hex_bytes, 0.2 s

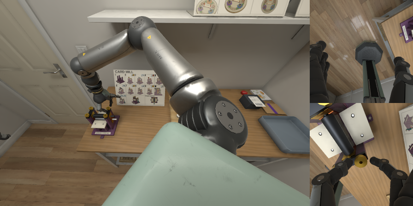R -306 523 428, 1 100 3, 38 -3 92, 33, tips 0 -26 145, 23 102 129, 0 24 146, -23 102 129. L -548 330 84, 0 100 0, 59 0 81, 126, tips 0 76 145, 23 -74 147, 0 -74 147, -23 -74 147. Base. Head -54 48. Camera 703, 0 75 67, 100 0 0

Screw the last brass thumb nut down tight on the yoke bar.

8018017F97FF8007DABD1800800800800800800800800800800800800800800800800800800000800800800800800800800800800800800800800800800800800
